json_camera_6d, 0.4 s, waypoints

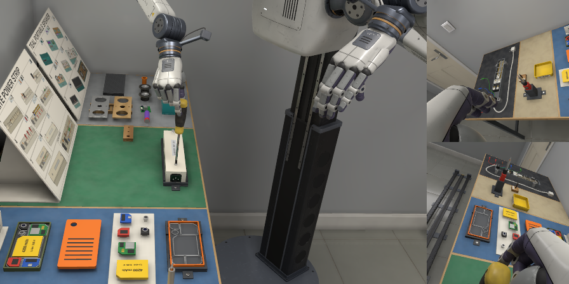R -89 -91 1401, 17 88 45, -15 47 -87, 15, tips 15 26 124, 15 67 125, 6 45 63, -10 43 56, -22 41 51. L 235 -76 953, -10 87 49, 78 -24 58, 96, tips 15 12 123, 21 -106 124, 4 -106 125, -13 -107 122, -28 -104 102. Base. Camera 846, 10 -87 -49
{"right": {"position": [-0.089, -0.091, 1.401], "rotation": [0.975, -0.080, -0.206, -0.145, 0.470, -0.870], "gripper": 0.015, "thumb": [0.015, 0.026, 0.124], "index": [0.015, 0.067, 0.125], "middle": [0.006, 0.045, 0.063], "ring": [-0.010, 0.043, 0.056], "little": [-0.022, 0.041, 0.051]}, "left": {"position": [0.235, -0.076, 0.953], "rotation": [-0.619, -0.440, 0.650, 0.779, -0.240, 0.580], "gripper": 0.096, "thumb": [0.015, 0.012, 0.123], "index": [0.021, -0.106, 0.124], "middle": [0.004, -0.106, 0.125], "ring": [-0.013, -0.107, 0.122], "little": [-0.028, -0.104, 0.102]}, "base": [0.000, 0.000, 0.000]}

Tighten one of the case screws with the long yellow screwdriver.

{"right": {"position": [-0.089, -0.088, 1.400], "rotation": [0.605, 0.206, -0.769, -0.795, 0.223, -0.565], "gripper": 0.001, "thumb": [0.017, 0.052, 0.116], "index": [0.019, 0.043, 0.117], "middle": [0.006, 0.045, 0.064], "ring": [-0.010, 0.042, 0.057], "little": [-0.022, 0.041, 0.052]}, "left": {"position": [0.234, -0.075, 0.953], "rotation": [-0.619, -0.440, 0.650, 0.779, -0.240, 0.579], "gripper": 0.096, "thumb": [0.015, 0.012, 0.123], "index": [0.021, -0.106, 0.124], "middle": [0.004, -0.106, 0.125], "ring": [-0.013, -0.107, 0.122], "little": [-0.028, -0.104, 0.102]}, "base": [0.000, 0.000, 0.000]}
